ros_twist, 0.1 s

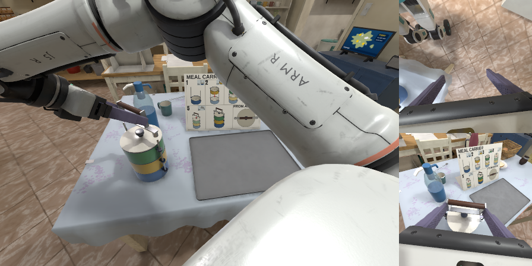R 548 -98 1059, 25 -65 -71, -93 -36 0, 107. L 400 401 1008, 0 0 -100, 0 100 0, 128. Base. Head -37 42. Camera 137 -50 1306, 59 -45 -67, -60 -80 0

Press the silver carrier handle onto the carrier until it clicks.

right_twist: {linear: {x: 0.000, y: 0.000, z: -0.050}, angular: {x: 0.00, y: 0.00, z: 0.00}}
right_gripper: {position: 0.097}
left_twist: {linear: {x: 0.000, y: 0.000, z: 0.000}, angular: {x: 0.00, y: 0.00, z: 0.00}}
left_gripper: {position: 0.128}
cmd_vel: {linear: {x: 0.000, y: 0.000}, angular: {z: 0.00}}
head: {pan: 0.00, tilt: 0.00}
